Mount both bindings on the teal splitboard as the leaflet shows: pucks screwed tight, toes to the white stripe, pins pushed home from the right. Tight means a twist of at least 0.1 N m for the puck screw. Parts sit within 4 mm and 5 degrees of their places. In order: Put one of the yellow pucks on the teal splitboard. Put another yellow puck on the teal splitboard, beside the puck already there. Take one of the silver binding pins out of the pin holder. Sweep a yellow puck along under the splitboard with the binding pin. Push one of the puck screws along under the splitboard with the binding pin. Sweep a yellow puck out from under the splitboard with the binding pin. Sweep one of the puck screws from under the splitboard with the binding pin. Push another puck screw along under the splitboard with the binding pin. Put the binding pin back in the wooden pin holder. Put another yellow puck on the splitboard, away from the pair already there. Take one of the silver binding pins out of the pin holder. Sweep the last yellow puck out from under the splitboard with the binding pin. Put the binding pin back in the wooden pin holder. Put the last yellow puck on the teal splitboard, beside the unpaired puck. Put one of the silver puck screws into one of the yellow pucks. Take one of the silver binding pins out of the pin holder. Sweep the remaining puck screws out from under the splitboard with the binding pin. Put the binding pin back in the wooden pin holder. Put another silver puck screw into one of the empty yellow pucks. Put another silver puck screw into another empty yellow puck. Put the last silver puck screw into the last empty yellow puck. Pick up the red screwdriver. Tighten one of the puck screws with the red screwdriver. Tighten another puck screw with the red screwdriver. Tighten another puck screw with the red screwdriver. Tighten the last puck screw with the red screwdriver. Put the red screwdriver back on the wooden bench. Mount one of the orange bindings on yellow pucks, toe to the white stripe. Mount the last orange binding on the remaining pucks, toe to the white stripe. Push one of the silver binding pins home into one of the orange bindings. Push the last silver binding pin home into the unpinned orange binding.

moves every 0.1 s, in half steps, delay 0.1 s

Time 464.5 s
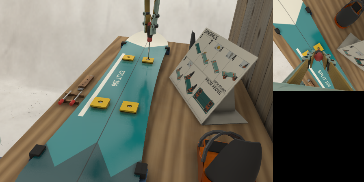C527 R520574580503600502558500419032e419446530

R497504506502580500500
R497504506502580500500
R499504504502580500500
R503504505502580502500
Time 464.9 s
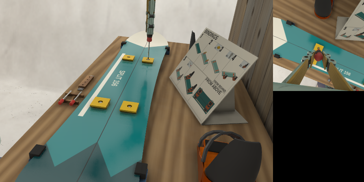C527 R519574581504600500503500400032e418446531

R501504504504580501500
R501504504502582500500
R501504504502580498500
R503504505502580500500
